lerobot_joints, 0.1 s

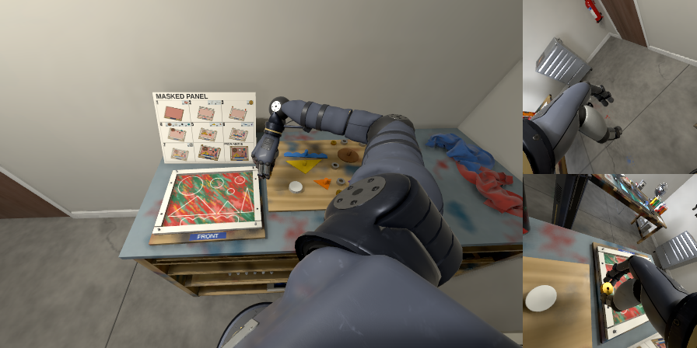R joints 35 74 -42 91 114 -88 -97, 401 -399 984, 0 0 -100, -28 96 0, 20, tips 15 28 124, 24 63 125, 6 63 126, -10 42 57, -22 41 52. L joints 99 69 -84 104 67 -90 64, 541 403 1184, -7 -3 -100, -85 -52 7, 52, tips 15 -13 124, 24 -80 125, 6 -80 125, -10 -40 66, -21 -40 59. Torso joints 789. Base. Head -46 49. Camera 103 -56 1498, 46 -47 -75, -72 -69 0
{"right_j1.pos": 34.6, "right_j2.pos": 74.4, "right_j3.pos": -41.9, "right_j4.pos": 91.4, "right_j5.pos": 113.8, "right_j6.pos": -88.1, "right_j7.pos": -96.8, "right_grip.pos": 21, "right_thumb_x.pos": 15.3, "right_thumb_y.pos": 28.1, "right_thumb_z.pos": 124.4, "right_index_x.pos": 23.5, "right_index_y.pos": 62.8, "right_index_z.pos": 125.5, "right_middle_x.pos": 6.1, "right_middle_y.pos": 63.0, "right_middle_z.pos": 125.6, "right_ring_x.pos": -10.0, "right_ring_y.pos": 42.4, "right_ring_z.pos": 57.5, "right_little_x.pos": -21.6, "right_little_y.pos": 40.9, "right_little_z.pos": 51.8, "left_j1.pos": 98.8, "left_j2.pos": 69.5, "left_j3.pos": -83.6, "left_j4.pos": 104.3, "left_j5.pos": 66.6, "left_j6.pos": -89.9, "left_j7.pos": 63.6, "left_grip.pos": 54, "left_thumb_x.pos": 14.7, "left_thumb_y.pos": -13.5, "left_thumb_z.pos": 124.1, "left_index_x.pos": 23.5, "left_index_y.pos": -80.4, "left_index_z.pos": 125.4, "left_middle_x.pos": 6.2, "left_middle_y.pos": -80.0, "left_middle_z.pos": 125.1, "left_ring_x.pos": -10.3, "left_ring_y.pos": -39.9, "left_ring_z.pos": 65.9, "left_little_x.pos": -21.2, "left_little_y.pos": -39.5, "left_little_z.pos": 59.3, "t1.pos": 789.2, "forward.pos": 0.0, "left.pos": 0.0, "turn_left.pos": 0.0, "pan.pos": -46.0, "tilt.pos": 49.0}

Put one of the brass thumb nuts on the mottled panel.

{"right_j1.pos": 44.5, "right_j2.pos": 64.4, "right_j3.pos": -43.7, "right_j4.pos": 77.1, "right_j5.pos": 108.1, "right_j6.pos": -96.7, "right_j7.pos": -99.4, "right_grip.pos": 5, "right_thumb_x.pos": 15.8, "right_thumb_y.pos": 36.6, "right_thumb_z.pos": 122.4, "right_index_x.pos": 23.0, "right_index_y.pos": 58.8, "right_index_z.pos": 124.0, "right_middle_x.pos": 5.7, "right_middle_y.pos": 58.8, "right_middle_z.pos": 123.5, "right_ring_x.pos": -10.5, "right_ring_y.pos": 42.9, "right_ring_z.pos": 57.0, "right_little_x.pos": -21.4, "right_little_y.pos": 41.4, "right_little_z.pos": 51.8, "left_j1.pos": 98.9, "left_j2.pos": 69.5, "left_j3.pos": -83.6, "left_j4.pos": 104.2, "left_j5.pos": 66.7, "left_j6.pos": -89.9, "left_j7.pos": 63.4, "left_grip.pos": 54, "left_thumb_x.pos": 14.8, "left_thumb_y.pos": -13.2, "left_thumb_z.pos": 124.2, "left_index_x.pos": 23.5, "left_index_y.pos": -80.5, "left_index_z.pos": 125.5, "left_middle_x.pos": 6.2, "left_middle_y.pos": -80.0, "left_middle_z.pos": 125.1, "left_ring_x.pos": -10.4, "left_ring_y.pos": -40.1, "left_ring_z.pos": 65.5, "left_little_x.pos": -21.1, "left_little_y.pos": -39.8, "left_little_z.pos": 59.2, "t1.pos": 788.0, "forward.pos": 0.0, "left.pos": 0.0, "turn_left.pos": 0.0, "pan.pos": -45.9, "tilt.pos": 49.0}
